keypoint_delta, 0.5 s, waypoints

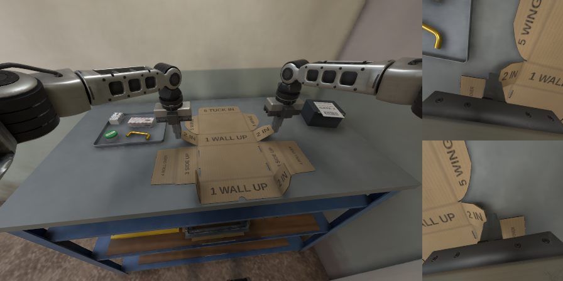R 244 361 463, 0 100 0, 100 0 9, 0. L -120 361 427, 0 100 0, 100 0 9, 0. Base. Camera 406, 0 67 74, 100 0 0

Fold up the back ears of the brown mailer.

R459480496466495497475501497 L541480503530495505530500505 B500500500
